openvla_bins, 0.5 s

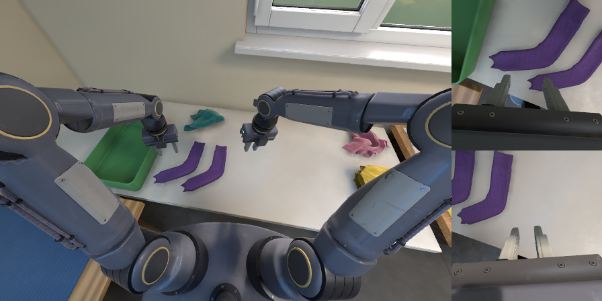R 94 -11 649, -15 52 84, 97 -10 23, 24. L -226 1 678, 0 57 82, 98 -17 11, 52. Base. Head 3 55. Camera 727, 0 -57 -82

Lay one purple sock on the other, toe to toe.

129 128 128 128 128 128 55 129 128 128 128 128 128 120 128 134 129 128 128
